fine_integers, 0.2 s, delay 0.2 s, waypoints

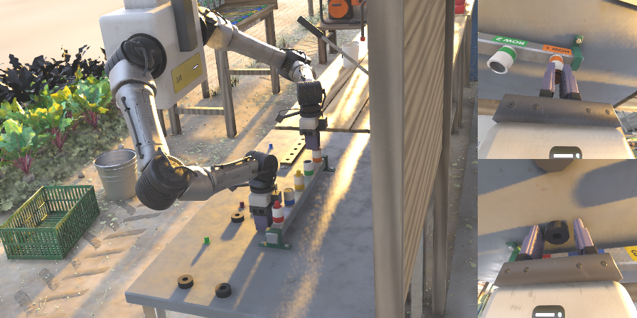R 361 -203 16, 0 0 -100, 5 100 0, 52. L 427 122 111, 0 0 -100, 5 100 0, 12. Camera 855 -1532 837, -35 85 -40, 94 33 -12
36136,-20343,1558,-768,-31383,21,5221,42687,12246,11092,-717,-31384,-64,1206

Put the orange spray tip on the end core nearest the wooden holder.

36124,-20365,1590,-780,-31382,6,2621,42692,12209,11081,-793,-31393,-53,2513
